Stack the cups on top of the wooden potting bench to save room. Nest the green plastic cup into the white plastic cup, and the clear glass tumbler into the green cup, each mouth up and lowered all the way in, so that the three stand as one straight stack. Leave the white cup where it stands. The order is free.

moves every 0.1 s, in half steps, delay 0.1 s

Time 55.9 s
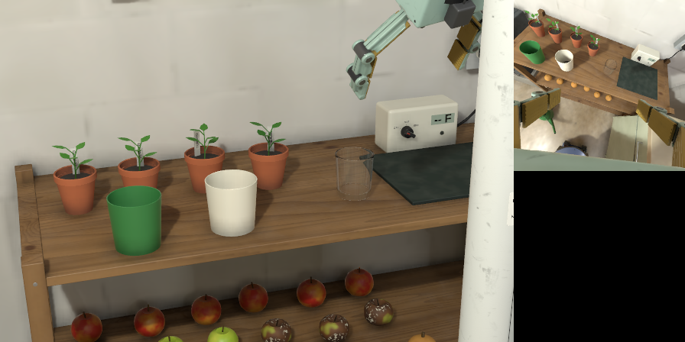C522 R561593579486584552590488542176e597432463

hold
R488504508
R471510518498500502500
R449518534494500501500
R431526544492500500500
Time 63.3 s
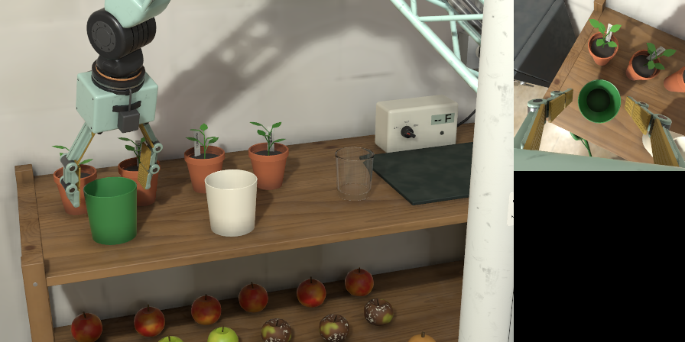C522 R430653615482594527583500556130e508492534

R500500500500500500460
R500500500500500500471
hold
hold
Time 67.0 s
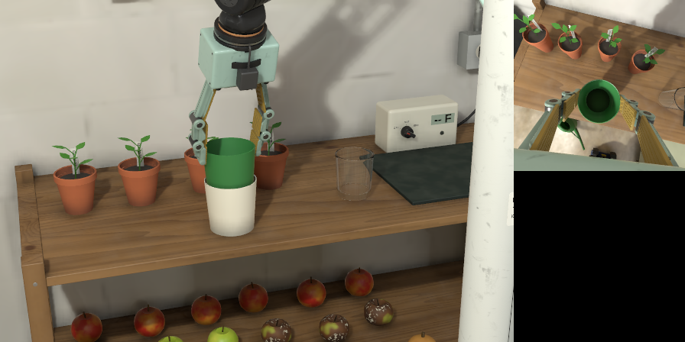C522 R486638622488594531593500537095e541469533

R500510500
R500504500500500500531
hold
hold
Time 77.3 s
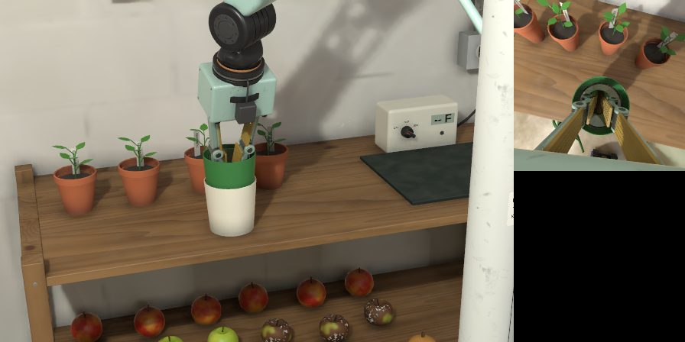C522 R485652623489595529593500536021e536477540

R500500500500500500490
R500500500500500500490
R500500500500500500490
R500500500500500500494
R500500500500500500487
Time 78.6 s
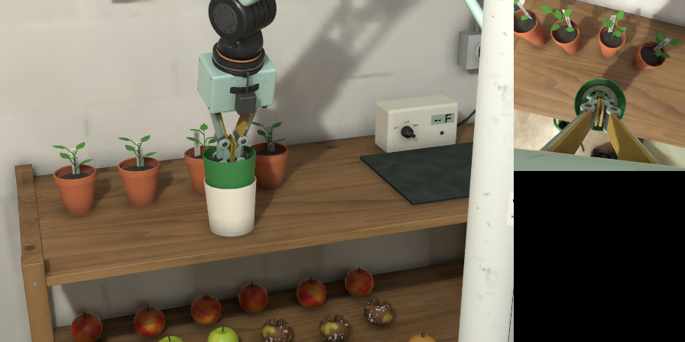C522 R485645622489595529593500536000e538473537

R505426485500500500500
R510416474
R516412456
R523422442498500500540
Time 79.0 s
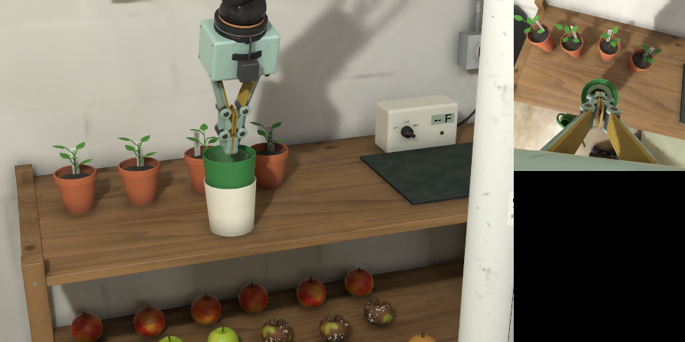C522 R488628617488595530593500536000e545462525

R527436424
R531450415498500500540
R527464424498500498540
R521474443497500497540
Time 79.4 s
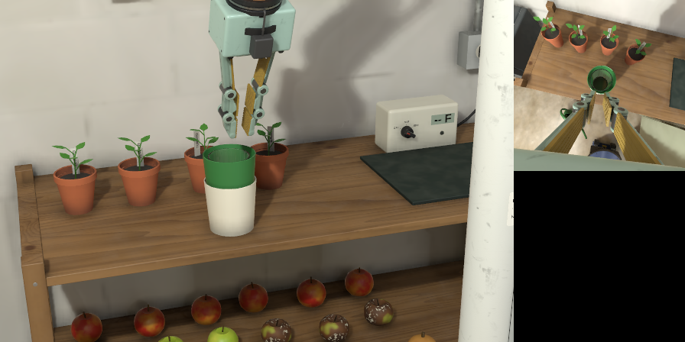C522 R494616601488594531593500537035e554451510

R511488470497500497540
R506498491496500499540
R500502500496500499540
R500502502496500499532
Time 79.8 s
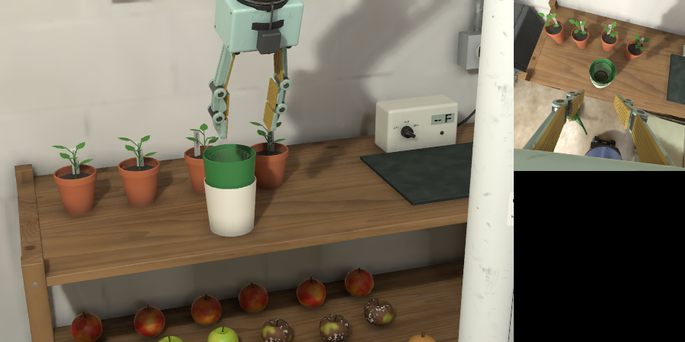C522 R495615597488595530593500537093e555449507

hold
hold
hold
hold
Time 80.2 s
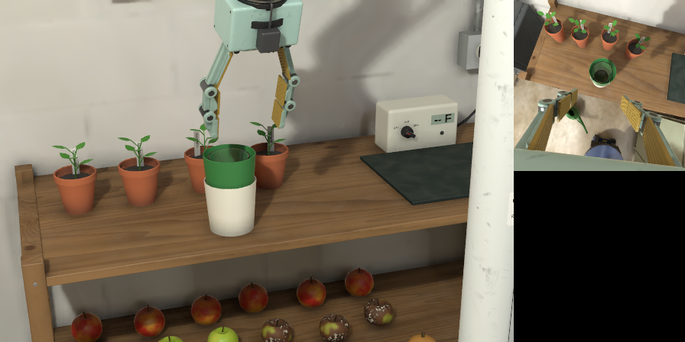C522 R495615597488595529593500537110e555450507

hold
hold
hold
hold
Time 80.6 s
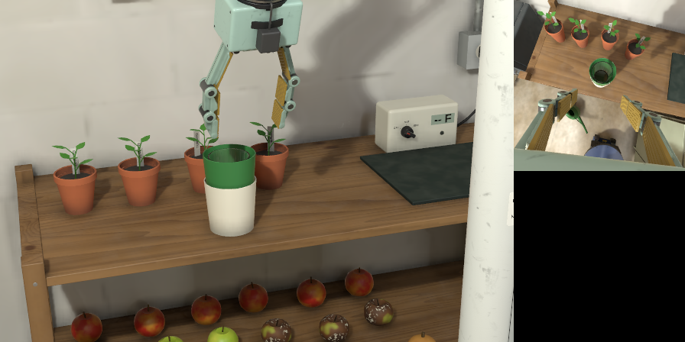C522 R495615597488595529593500537110e555450507

hold
hold
hold
hold
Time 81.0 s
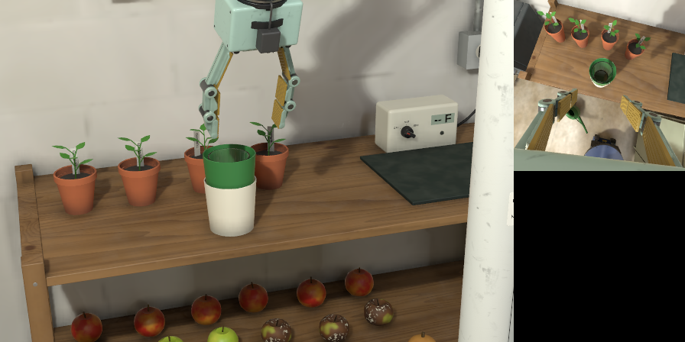C522 R495615597488595529593500537110e555450507

done
